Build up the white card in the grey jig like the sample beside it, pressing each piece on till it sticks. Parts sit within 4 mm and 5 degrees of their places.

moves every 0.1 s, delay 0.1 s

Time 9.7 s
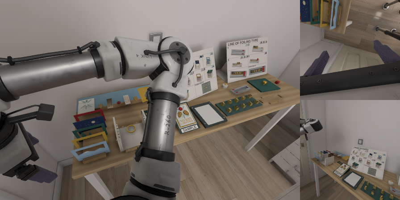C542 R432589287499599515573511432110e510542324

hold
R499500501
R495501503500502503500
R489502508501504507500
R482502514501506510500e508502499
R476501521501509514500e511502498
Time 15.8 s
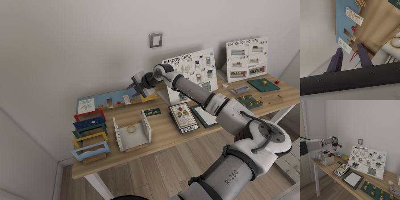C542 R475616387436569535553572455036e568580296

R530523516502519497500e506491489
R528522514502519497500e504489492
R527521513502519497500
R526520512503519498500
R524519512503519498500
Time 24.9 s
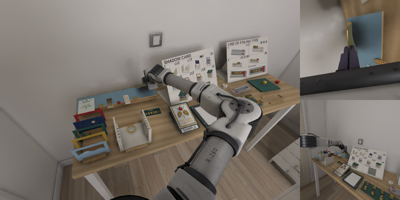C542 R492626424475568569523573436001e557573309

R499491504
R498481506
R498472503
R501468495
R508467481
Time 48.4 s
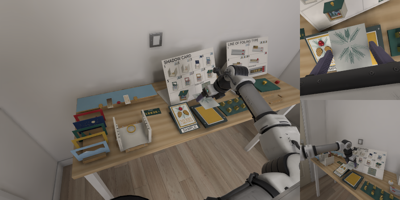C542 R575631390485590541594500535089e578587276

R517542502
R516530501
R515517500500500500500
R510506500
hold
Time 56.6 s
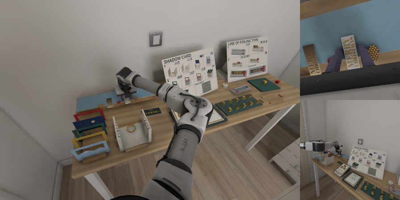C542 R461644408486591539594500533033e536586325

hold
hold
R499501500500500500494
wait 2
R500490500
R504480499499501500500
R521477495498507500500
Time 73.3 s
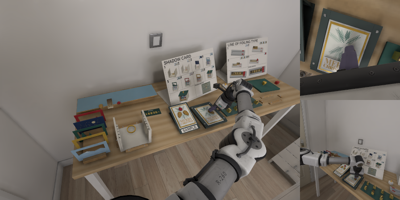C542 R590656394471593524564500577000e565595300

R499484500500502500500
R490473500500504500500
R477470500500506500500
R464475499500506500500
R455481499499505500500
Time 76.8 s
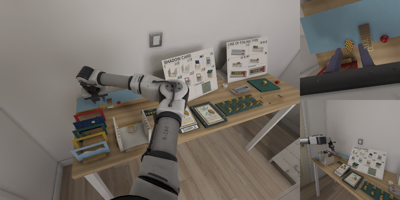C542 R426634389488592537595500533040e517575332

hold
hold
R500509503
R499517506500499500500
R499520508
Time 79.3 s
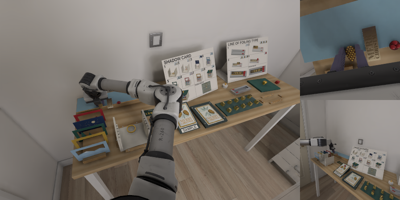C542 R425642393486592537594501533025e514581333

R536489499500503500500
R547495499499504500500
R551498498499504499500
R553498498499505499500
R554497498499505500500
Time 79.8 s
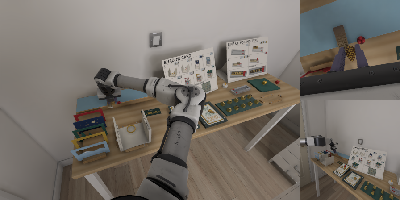C542 R446638393489592537596500527025e529577328

R553496498499504500500
R553496498500504500500
R553495499500504500500
R553495499499504500500
R552495498499504500500
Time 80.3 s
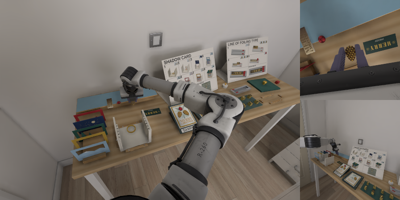C542 R476635392492592538598501519025e550575315

R552495498500505499500
R553495498500505499500
R553495498500504500500
R553495499500504500500
R553496499499504500500
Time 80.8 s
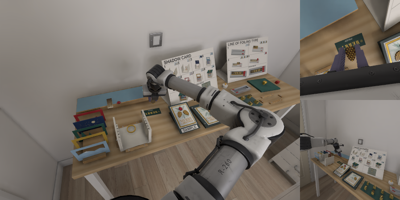C542 R505632392495592538599500511025e564574301

R553496498500505500500
R552497498500505500500
R553498498500505500500
R553500499500505500500
R553502499500505499500
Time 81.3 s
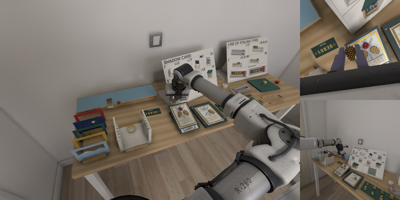C542 R534631391499592538600500502025e573574288

R553505498500505499500
R552508498500506500500
R551511499501506500500
R549517499501506500500
R547524499501507500500
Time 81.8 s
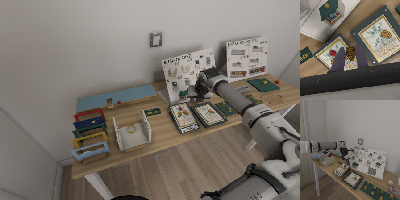C542 R562635391503592538600500492025e577578280

R540528499501507499500
R532528499500505499500
R523521499500503500500
R517513499
R509506500
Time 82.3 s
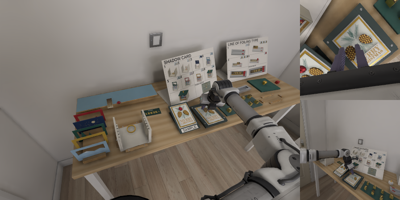C542 R580648390506592538599501483025e578585278

hold
hold
R500499500
R500500500
R500505501
R499511501
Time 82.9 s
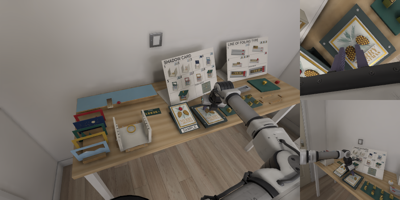C542 R582649390506592538599500483025e578586278

R499513501
R499513501
R500509501
R500506500501500499510
R500503500501500499505
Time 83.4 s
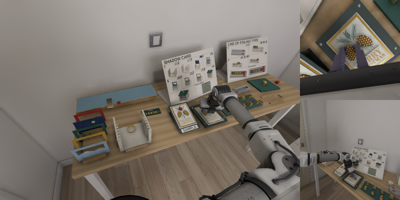C542 R582655391506592538599500483025e577589279

R500501500500500500500
hold
hold
hold
hold
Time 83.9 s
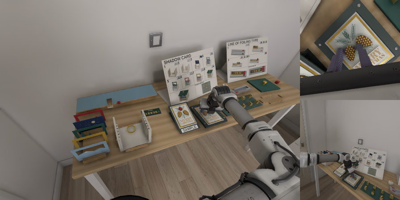C542 R582656391507592539599500483035e577590278

hold
hold
hold
R500495500
R500491500
R500492499
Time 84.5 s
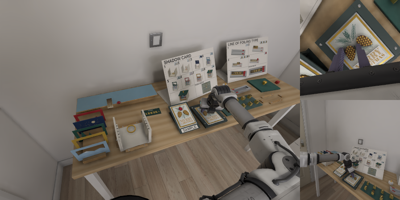C542 R581654391507592539599500483030e577589278

R499497499499500500470
R499499499
R499500500499499500500
R500501500
R500503500
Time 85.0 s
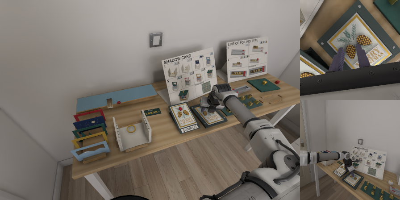C542 R581653391507592537599500484026e577588278

R500504500
R500504501
R500505502
R501506502
R501506501
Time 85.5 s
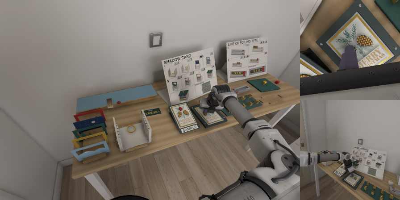C542 R581655391506593537599500484000e577589279

R501507501
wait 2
R500497500499500500536
R499487499499498500500
R493472498501495500500
R484464495501493500500
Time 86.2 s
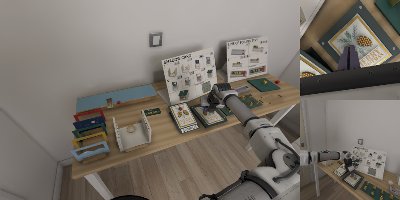C542 R581651390505593537599500486010e577588279

R470468495500492500500
R458477495500492501500
R451484497500492501500e500494499
R449488499500493500500
R448492502500494500500
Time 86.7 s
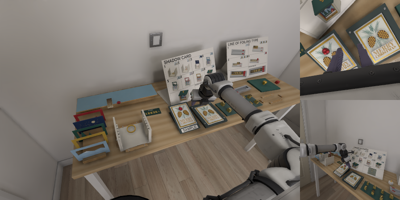C542 R561637388500592539600500500036e578580276

R447493503500495500500
R447495504500496500500
R447496504501495501500
R448497505501495501500
R449497505500496500500
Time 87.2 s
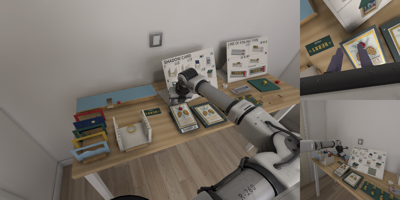C542 R532634390496592539600500510036e575577284

R448498505500496500500
R448499506501496500500
R447500506501496500500
R447500506500495500500
R448501506500495500500
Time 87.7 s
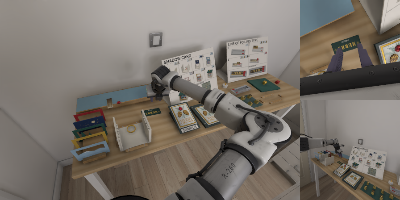C542 R503633392493592540598500517036e566575298

R448501506501496500500
R448501506501496501500
R448501505501496501500
R448502505501496500500
R448502505501496500500
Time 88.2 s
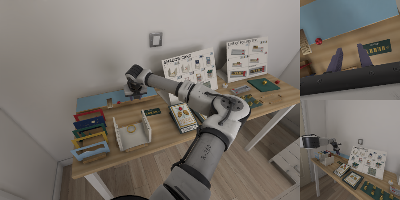C542 R474633395489591540597500525036e552575313

R452501504501496500500
R458501503501496500500
R468501503501497500500
R478501502501498500500
R489501501
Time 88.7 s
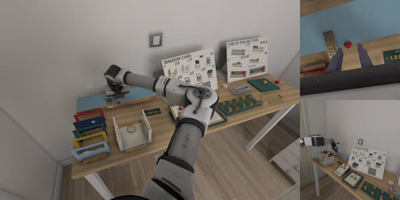C542 R452634397487591540595500531036e537575324

R497500500500499501500
hold
hold
R500509503
R500517507500499500500
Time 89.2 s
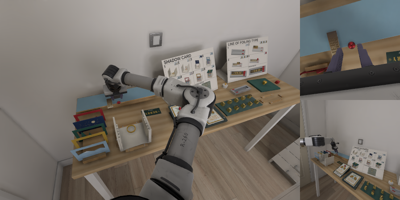C542 R450635397486591540595500532036e535576325

R499520508
R499517508
R499513506
R499510503
hold
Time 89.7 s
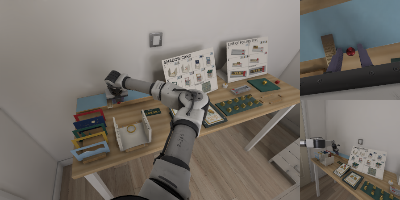C542 R450644401486591540594500533036e533581326

R500502501
R500501501500500500481
hold
R500501500
hold
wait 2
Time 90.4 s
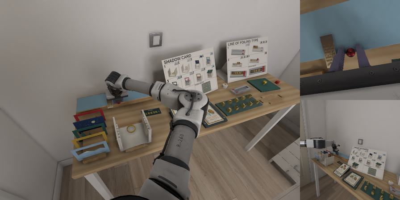C542 R449644401486591540594500533022e532581327

hold
R500501500500500500494
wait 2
R500491500
R503481500
R518477499
R534481499
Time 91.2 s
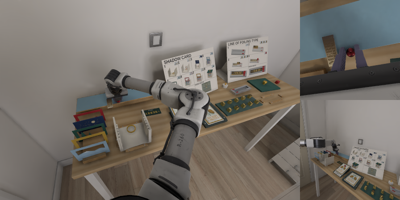C542 R450641401486591540594500533022e533579326

R544485498
R549489497
R551492497
R552493497
R552495496
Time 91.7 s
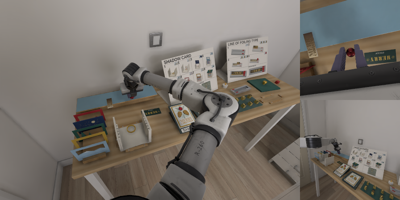C542 R474633400486590540594500533022e549576316

R552496496499499500500
R552497496
R552498496
R552499496
R553500496
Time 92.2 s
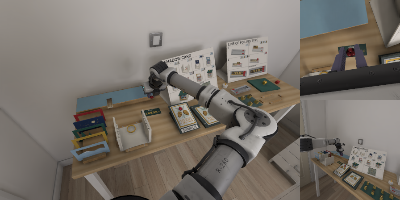C542 R502631398485591540594500534022e564576301

R553501496
R552502497
R552503497
R552504497
R552506498
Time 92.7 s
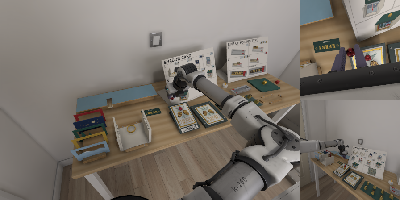C542 R531631396486591540594500534022e572579289

R551507499
R551509499
R551511500501500500500
R550515503
R547519506
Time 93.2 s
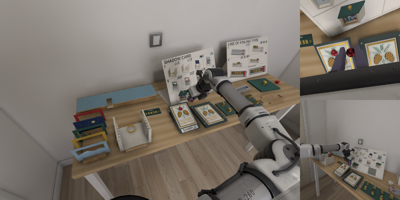C542 R560636396486591540594500534022e576584282

R541522508
R534523509
R525518506
R517512502
R509505501
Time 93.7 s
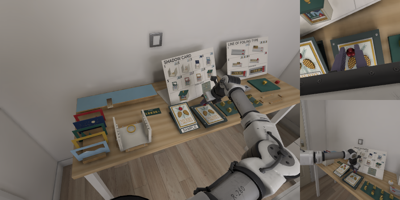C542 R580647399485591540594500534022e573591287

R503501500500499500500
R500500500
R500500500500500500500
R499501500
R500506500
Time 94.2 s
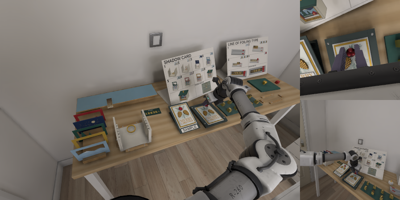C542 R583648400485591540594500535022e573592288

R500512500
R500514500
R500512500
R500509500
R500506500500501500510
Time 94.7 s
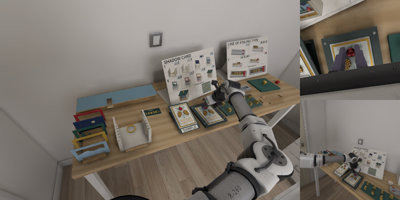C542 R582654400485591540594500535022e572594288

R500503500500501500505
hold
hold
hold
hold
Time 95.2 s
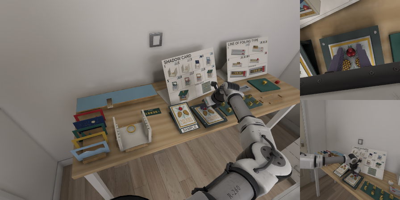C542 R582655400486591540594500534030e572595288

hold
hold
R500494500
R500489500
R500491500499500500500
R500496500497500499473
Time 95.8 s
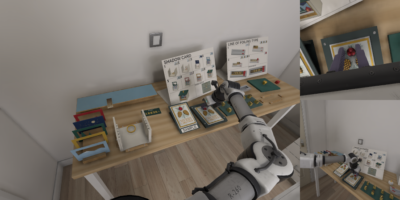C542 R582653400486591540594500534027e572594288

R500499501497500499500
R500500501497500499500
R500501500
R500503500
R500505500
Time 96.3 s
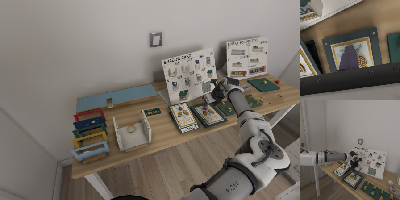C542 R582652400487593536594500534000e571592291

R500505501
R500505502
R500506502
R499505501
R499506500
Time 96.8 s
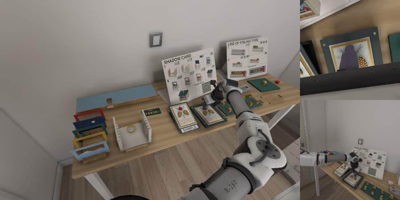C542 R582654401487593536594500534000e570593291

hold
hold
R501499498
R505494495
R512492489
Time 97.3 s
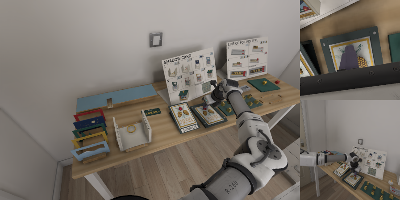C542 R583654400487593536594500534000e571593291

R517493484
R516497486
R512501490
R506506496
R502509500
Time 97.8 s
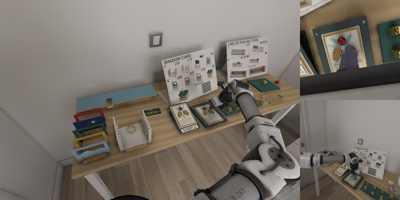C542 R590652394487593536594500534000e574592286

R499509502
R499508501
R500505501
R500506501
hold
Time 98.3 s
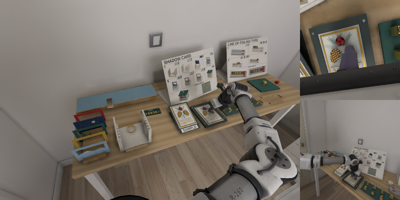C542 R590655394487592536594500534000e573594287

hold
R500496499
R500484497500500500540
R499468492501500500540
R497459486502500501540
R495457484502500501540
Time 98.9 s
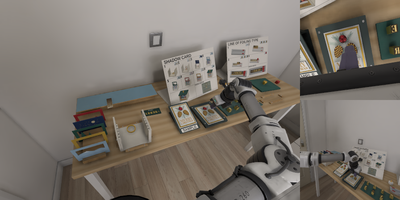C542 R590646392487592537594500534000e575590283

R495461484502499501540
R496470487502499501540
R497480491501500501540e504496489
R498490496500500501540
R499498499500500500540
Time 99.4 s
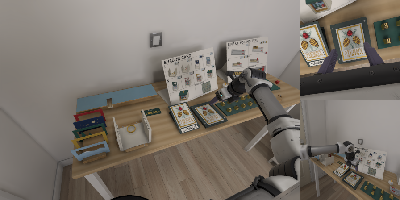C542 R588629385486591540594500534072e579583273

R500500500500500500531
hold
hold
hold
hold
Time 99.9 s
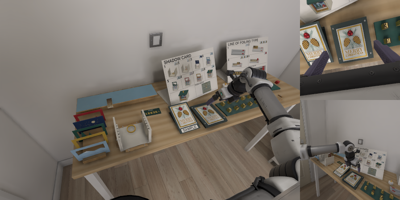C542 R588629385486591540594500534110e579583273

hold
hold
hold
hold
hold
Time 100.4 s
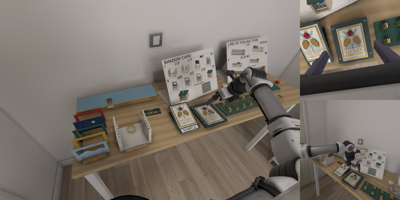C542 R588629385486591540594500534110e579583273

done
